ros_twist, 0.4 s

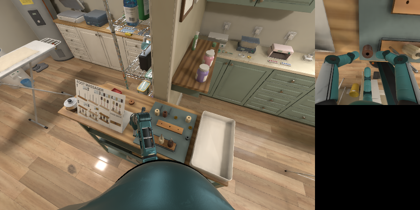R 474 171 110, 0 0 -100, -68 -73 0, 49, tips 0 -33 152, 28 16 152, -28 16 152. Base. Camera 104 9 886, 60 7 -79, 12 -99 0

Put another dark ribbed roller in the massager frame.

twist: {linear: {x: 0.000, y: 0.000, z: -0.124}, angular: {x: 0.00, y: 0.00, z: 0.00}}
gripper: {position: 0.049}
thumb: {thumb_x: 0.000, thumb_y: 0.000, thumb_z: 0.000}
index: {index_x: 0.000, index_y: 0.000, index_z: 0.000}
middle: {middle_x: 0.000, middle_y: 0.000, middle_z: 0.000}
cmd_vel: {linear: {x: 0.000, y: 0.000}, angular: {z: 0.000}}
